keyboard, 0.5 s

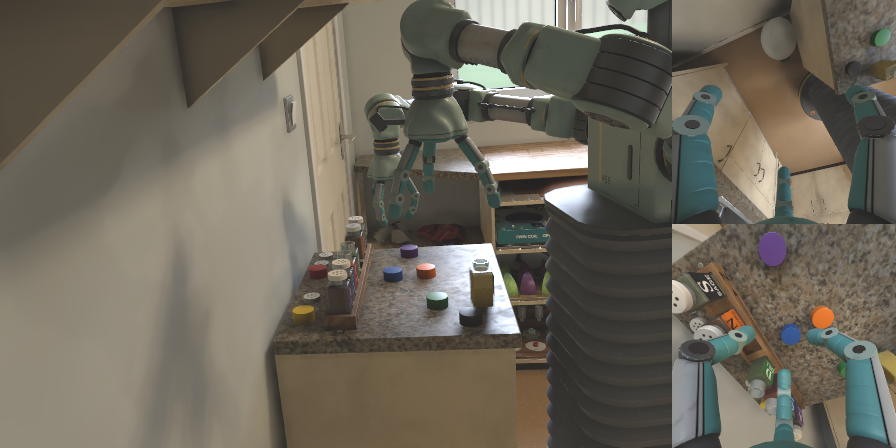R 90 424 1479, -1 100 0, 47 1 -88, 65, tips 0 -45 147, 33 19 147, -33 19 147. L 130 251 945, 0 100 0, -5 0 100, 142, tips 0 82 147, 71 -41 147, -71 -41 147. Base. Camera 568, -3 28 96, 100 10 0

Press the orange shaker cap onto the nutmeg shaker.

R> d40 f40 s24 x19 thumb 0 7 -2 index -7 -4 -2 middle 6 -4 -2
